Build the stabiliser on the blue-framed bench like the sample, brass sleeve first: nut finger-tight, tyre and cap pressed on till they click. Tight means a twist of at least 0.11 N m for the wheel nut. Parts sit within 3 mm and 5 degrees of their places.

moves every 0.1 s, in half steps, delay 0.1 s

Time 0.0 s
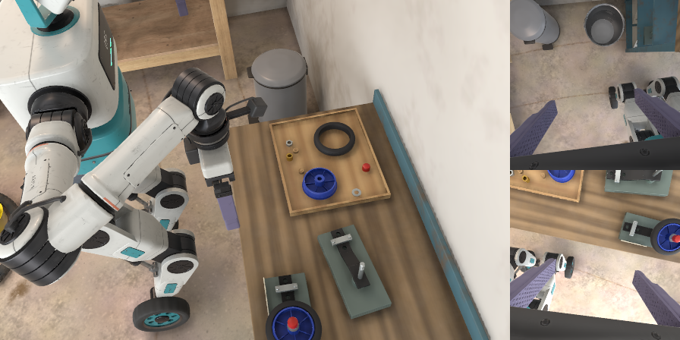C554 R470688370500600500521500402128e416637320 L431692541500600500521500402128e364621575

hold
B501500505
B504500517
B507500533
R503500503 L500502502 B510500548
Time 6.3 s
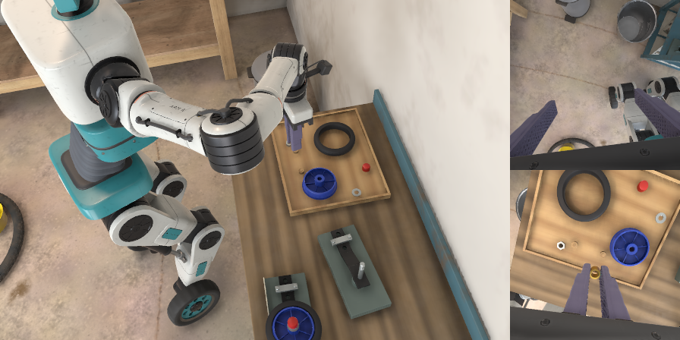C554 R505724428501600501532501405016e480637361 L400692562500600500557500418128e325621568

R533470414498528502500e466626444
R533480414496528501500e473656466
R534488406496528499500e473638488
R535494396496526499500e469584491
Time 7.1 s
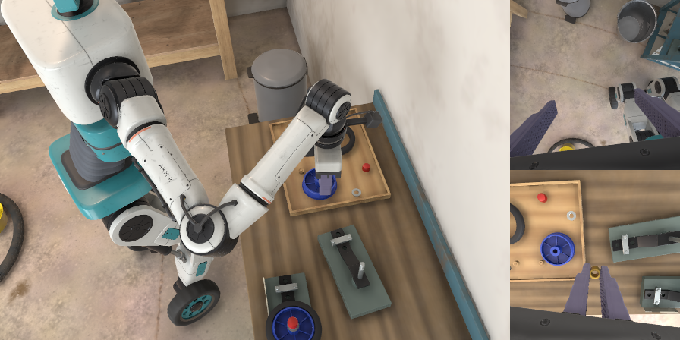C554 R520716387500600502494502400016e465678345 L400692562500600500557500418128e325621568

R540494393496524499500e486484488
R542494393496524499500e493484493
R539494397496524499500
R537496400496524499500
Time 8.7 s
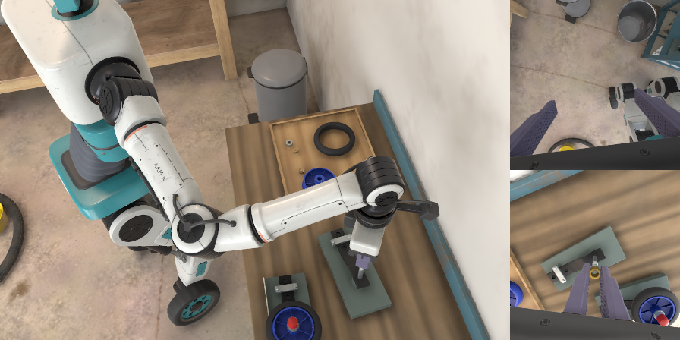C554 R534722349499600500465500406016e462675343 L400692562500600500557500418128e325621568

R500526500
R500526500
R500538500
R500548500
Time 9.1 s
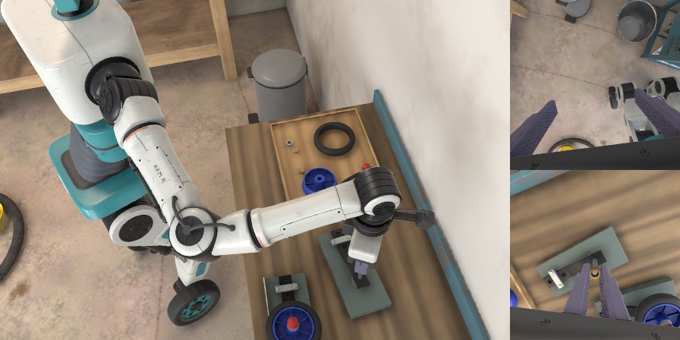C554 R534727349500600500465500406016e461676343 L400692562500600500557500418128e325621568

R500554500
R500550500
R500540500
R500524500
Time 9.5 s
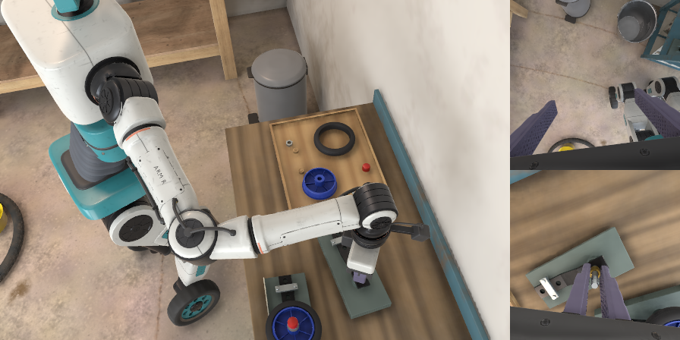C554 R534738349499600500465500406016e460678342 L400692562500600500557500418128e325621568

hold
hold
R500500500500500500514
hold
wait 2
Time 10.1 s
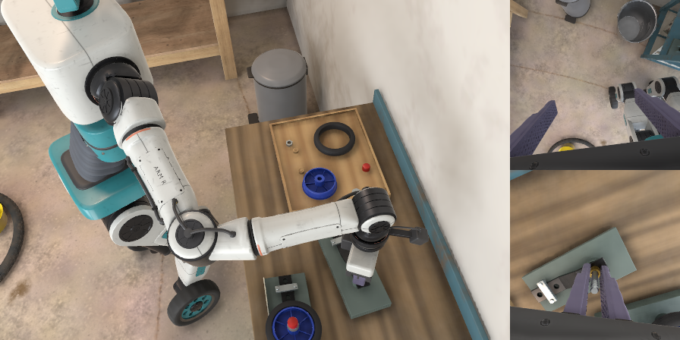C554 R534740349500600500465500406016e459679342 L400692562500600500557500418128e325621568

hold
hold
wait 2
R500480500
R500454500
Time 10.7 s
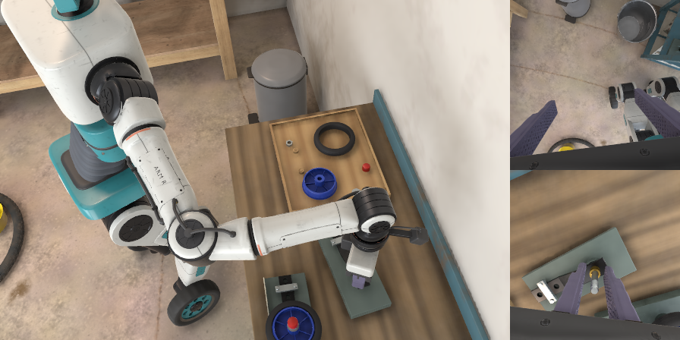C554 R534740348500600500465500406030e459679342 L400692562500600500557500418128e325621568

R500426500
R499412506500500500540
R493426537500502500540
R483456572498506500540
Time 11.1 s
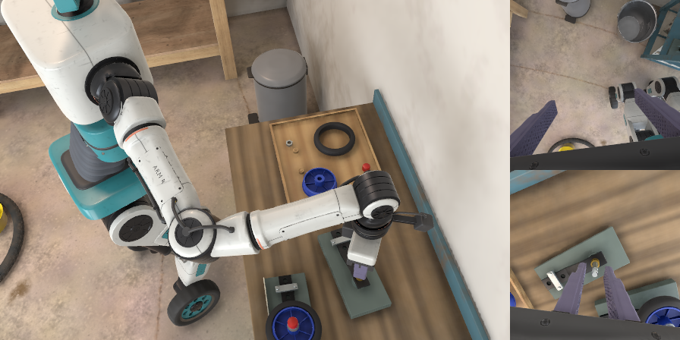C554 R534726349500600501465501406030e461676343 L400692562500600500557500418128e325621568

R478488594500508500540
R475512601500510502540
R475524603502510502536e506488501
R477528606502510500500
